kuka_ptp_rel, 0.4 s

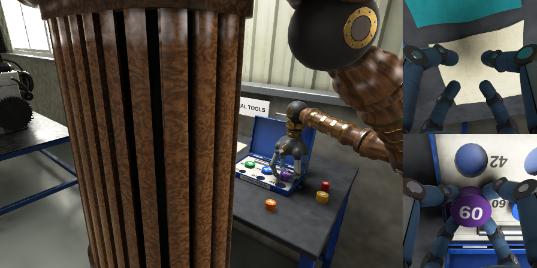R joints 34 51 -94 104 51 -95 21, 568 -20 40, 0 0 -100, 66 75 0, 53, tips 0 -35 178, 37 0 178, 0 37 178, -35 1 178. L joints 79 62 -91 115 64 -100 -20, 560 421 157, 0 0 -100, -58 82 0, 53, tips 0 36 179, 36 0 179, 0 -36 179, -36 0 179. Torso joints 418. Base. Camera -367 -380 579, 69 64 -36, 68 -73 1

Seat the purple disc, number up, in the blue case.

R: PTP_REL {A1 0.04, A2 -0.18, A3 -0.19, A4 -0.38, A5 -0.23, A6 0.34, A7 -0.23}
R: GRIP(38.0)
R: SET_index({index_x -0.8, index_y 1.3, index_z 0.0})
R: SET_middle({middle_x -1.3, middle_y -0.1, middle_z -0.1})
R: SET_ring({ring_x -0.7, ring_y -0.7, ring_z 0.9})
L: GRIP(52.2)
